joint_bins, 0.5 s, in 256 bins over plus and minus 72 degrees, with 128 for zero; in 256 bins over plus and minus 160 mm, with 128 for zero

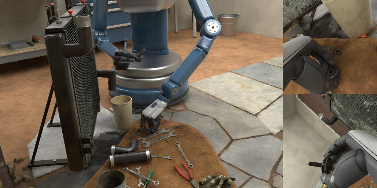R joints -5 13 -38 100 48 19 38, 610 89 488, 46 88 7, 85 -46 26, 44, tips 21 34 176, 33 100 178, 9 99 177, -14 61 79, -31 59 72. L joints 24 31 -72 67 55 -17 -17, 569 144 27, -1 0 -100, -64 76 0, 36, tips 21 -37 176, 33 -95 178, 8 -95 178, -14 -58 83, -30 -58 75. Torso joints 36. Camera 2071 504 942, -88 -24 -40, -24 97 -6

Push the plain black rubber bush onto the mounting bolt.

128 128 128 128 128 128 128 54 128 128 128 128 128 128 128 128 128 128 128 128 128 128 128 122 137 142 154 110 110 147 40 129 124 127 128 130 128 128 130 128 128 126 126 128 127 126 128
